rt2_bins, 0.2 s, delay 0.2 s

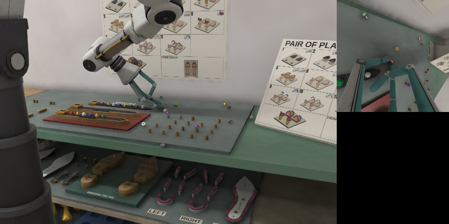R 608 -103 32, 34 -61 -72, -57 -74 35, 40, tips 0 -18 199, -38 -22 123, -15 8 199. Base. Camera -456 -575 361, 88 37 -30, 38 -93 -3

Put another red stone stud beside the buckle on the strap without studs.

0 128 128 128 128 128 128 198 128 128 128 128 128 128 128 128 128 128 128 128
